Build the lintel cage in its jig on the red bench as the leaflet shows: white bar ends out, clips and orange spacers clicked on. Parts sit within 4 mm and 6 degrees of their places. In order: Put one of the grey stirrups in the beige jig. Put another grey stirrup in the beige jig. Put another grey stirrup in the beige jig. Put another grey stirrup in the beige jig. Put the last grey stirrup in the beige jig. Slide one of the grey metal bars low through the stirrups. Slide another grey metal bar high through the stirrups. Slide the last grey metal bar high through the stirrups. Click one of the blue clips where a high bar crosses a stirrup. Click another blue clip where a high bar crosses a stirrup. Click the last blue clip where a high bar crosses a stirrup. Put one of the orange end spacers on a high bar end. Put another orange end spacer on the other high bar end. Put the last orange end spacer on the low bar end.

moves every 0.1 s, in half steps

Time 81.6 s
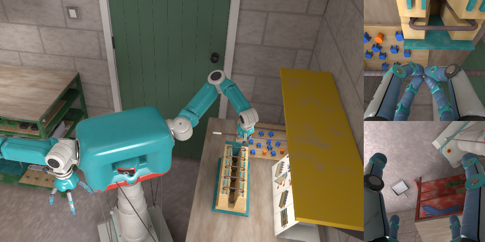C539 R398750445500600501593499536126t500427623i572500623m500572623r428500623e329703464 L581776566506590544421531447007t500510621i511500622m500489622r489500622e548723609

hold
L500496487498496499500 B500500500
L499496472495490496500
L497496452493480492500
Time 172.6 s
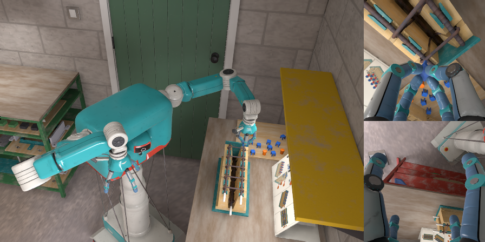C539 R447730450500600501568499573126t500427623i572500623m500572623r428500623e382698427 L581776554500600500402500518010t500511621i512500622m500487621r486500622e563728624

Lt500483489i472500479m500527481r529500479
L499498502497500500500
L500504503491500505500
L500510503485498513500
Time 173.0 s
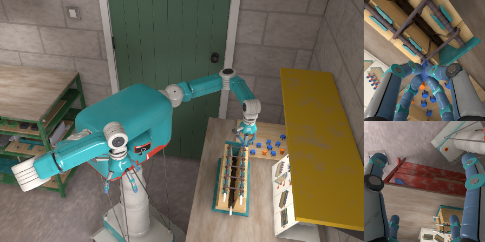C539 R447730450500600501568499573126t500427623i572500623m500572623r428500623e382698427 L581777554498600497402499518010t500511621i512500623m500487621r487500622e563728625

L499518504481494515500
L501526506481494515500
L500530503488498509500
L499528502
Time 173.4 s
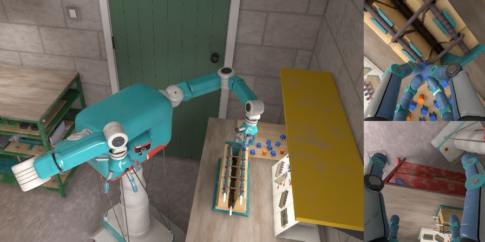C539 R447730450500600501568499573126t500427623i572500623m500572623r428500623e382698427 L581782554488598485402491515010t500511621i512500623m500487621r487500622e561730630

L497522500
L499516502
L499516502
R502498501
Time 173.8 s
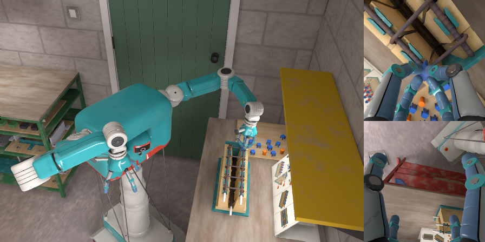C539 R446730450500600501568499573126t500427623i572500623m500572623r428500623e382698427 L581784554489598484402491515010t500511621i512500623m500487621r487500622e561731630

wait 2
L498506503
L498498503
L499490502
L498484503
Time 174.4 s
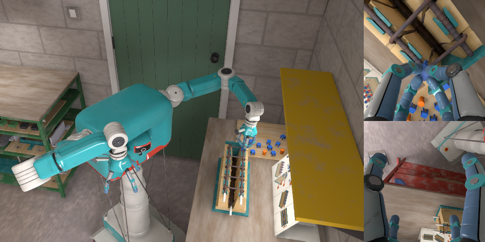C539 R447730450500600501568499573126t500427623i572500623m500572623r428500623e382698427 L581783554488598484402491515010t500511621i512500623m500488621r487500622e561730630

L498486503
L499492502
hold
hold
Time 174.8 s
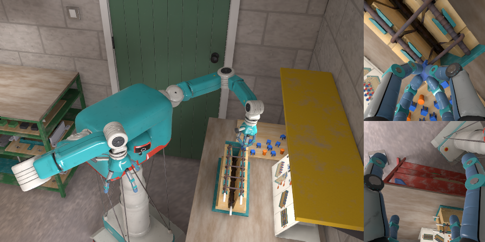C539 R447730450500600501568499573126t500427623i572500623m500572623r428500623e382698427 L581782554489598484402491515010t500511621i512500623m500488621r487500622e561730630

L499484502
L499468502500496500500
L493454502503484500500
L489448504504472498500
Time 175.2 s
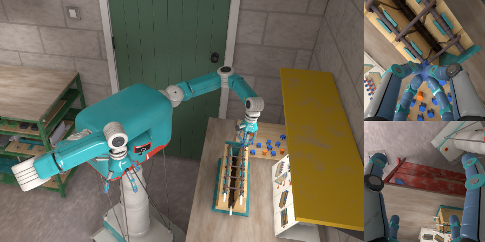C539 R447730450500600501568499573126t500427623i572500623m500572623r428500623e382698427 L581776555489598485401491510010t500511621i512500623m500488621r487500622e560728631

L486452505505466496500e492472507
L486460505505464496500
L486468505507464498500
L484472505507464498500
